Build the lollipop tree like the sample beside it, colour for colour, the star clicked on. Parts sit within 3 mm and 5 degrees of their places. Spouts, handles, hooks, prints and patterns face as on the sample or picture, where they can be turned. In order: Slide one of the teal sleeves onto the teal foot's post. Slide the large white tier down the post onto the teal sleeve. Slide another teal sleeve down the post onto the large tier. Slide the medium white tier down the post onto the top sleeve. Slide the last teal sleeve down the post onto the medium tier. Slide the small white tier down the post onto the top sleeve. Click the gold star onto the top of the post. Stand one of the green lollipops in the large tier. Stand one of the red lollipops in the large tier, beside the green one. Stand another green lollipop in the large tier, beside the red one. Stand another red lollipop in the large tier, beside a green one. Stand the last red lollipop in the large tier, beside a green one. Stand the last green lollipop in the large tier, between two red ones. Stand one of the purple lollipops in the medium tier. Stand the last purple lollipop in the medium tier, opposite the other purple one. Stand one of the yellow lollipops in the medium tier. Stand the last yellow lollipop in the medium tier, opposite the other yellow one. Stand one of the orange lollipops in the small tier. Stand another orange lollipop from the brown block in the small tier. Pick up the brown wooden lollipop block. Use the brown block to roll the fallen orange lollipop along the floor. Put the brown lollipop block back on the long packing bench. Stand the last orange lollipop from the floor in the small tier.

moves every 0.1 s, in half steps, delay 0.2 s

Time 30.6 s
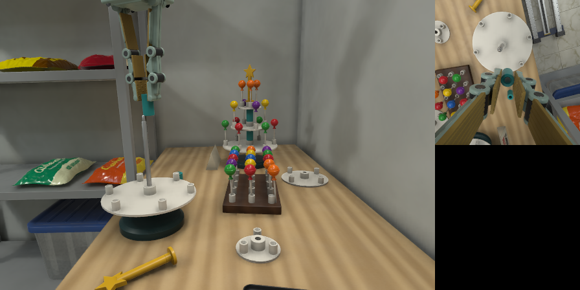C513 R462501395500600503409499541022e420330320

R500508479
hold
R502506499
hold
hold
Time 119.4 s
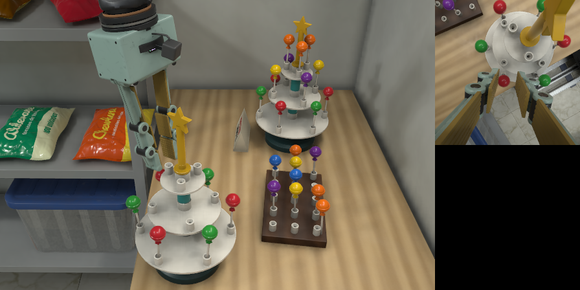C536 R474624415515599492445501417032e434448354

R471494473494464500500
R473494473494464500500
R474494475494464500500
R473496473493464498500
R476500476493464498500
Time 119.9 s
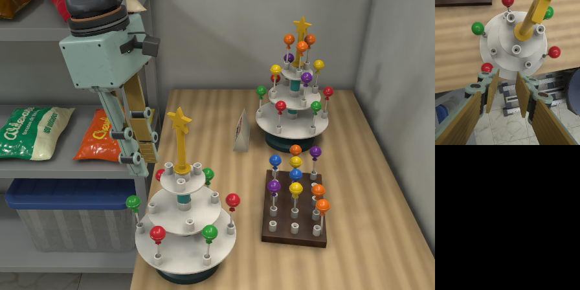C536 R467623409518598493473498404032e429443351

R479500477494464500500
R481502479494466500500
R481506479496466499500
R484510482496464499500
R489512483494464500500
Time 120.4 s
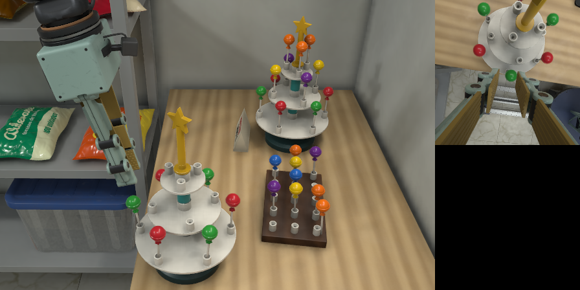C536 R460623402522597496509494401032e423439349

R492516488494464500500
R495520491494466500500
R500520492496470499500
R501520496498476499500
R501516498498484499500
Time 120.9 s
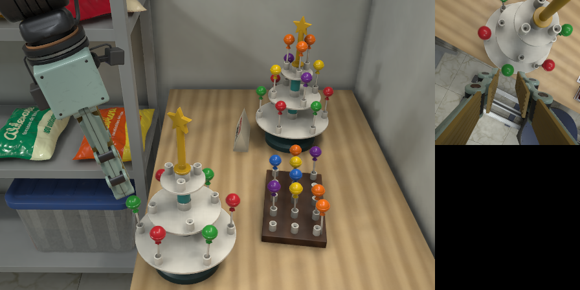C536 R458627399524597498538489408032e422439349

R502510499498490501500
R502504499
hold
R500500500500500500500
hold
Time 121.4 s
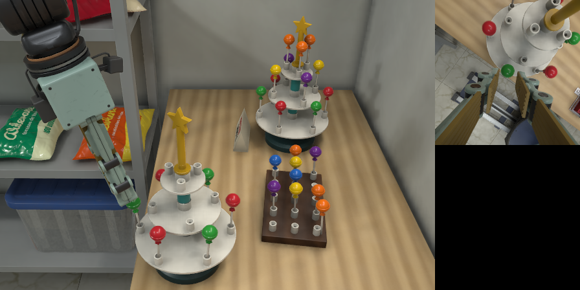C536 R459630399524597500548488413032e423441351

hold
R500508500
R504516499
R506524500
R508526500
R506524500
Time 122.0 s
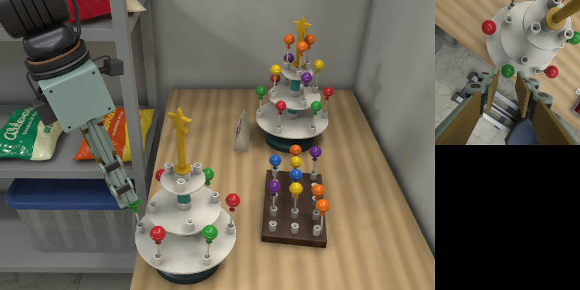C536 R459632399524597499548487413032e424443353

R504516499
R501506498
R503500497
R505498496
R507500496
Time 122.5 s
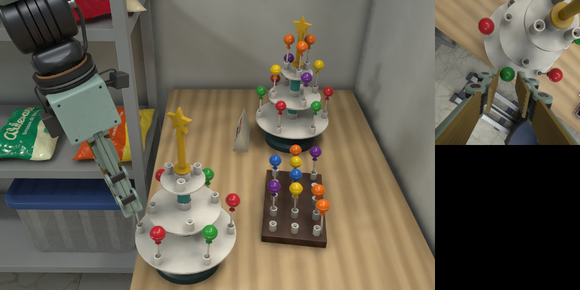C536 R461636398524597499548487413032e426446355

hold
R502500499
R499500502
R497500505
hold
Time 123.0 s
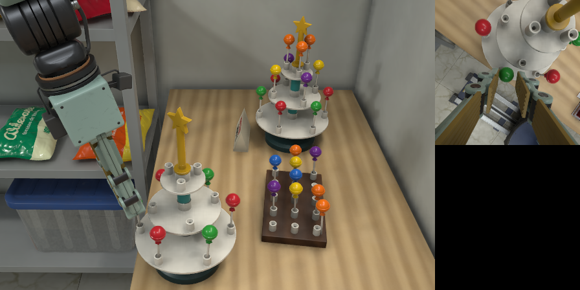C536 R462636398524597500548488413032e427446354

hold
hold
R494482500
R490460503
R495440518502508501500
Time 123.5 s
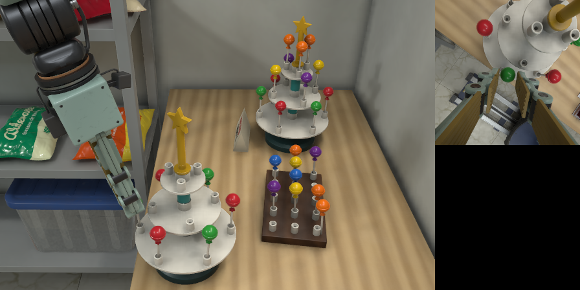C536 R461636398524597499548487413032e426445354

R505440538503518503500
R523460564502524506500
R539484580502524508500
R560506582502522508500
R574512572504520505500
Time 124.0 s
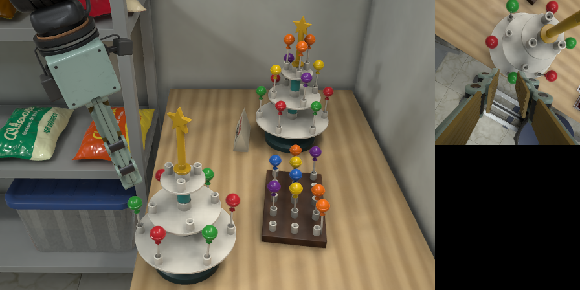C536 R462623406523597499539490408032e424440349

R588514555506520505500
R596516540507520504500
R602514526507520504500
R603514515507520504500
R605514508507520502500
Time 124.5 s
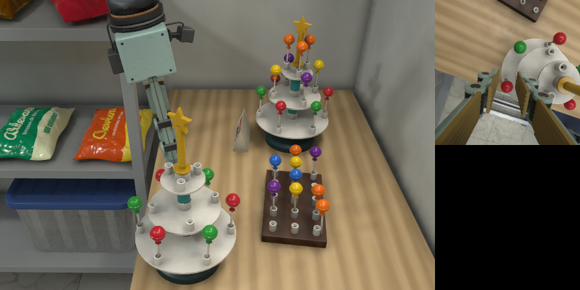C536 R484626424515599496519493402032e442454356

R606516504505520503500
R603518502505518503500
R602522501505518503500
R598526500505520503500
R592534502505520503500
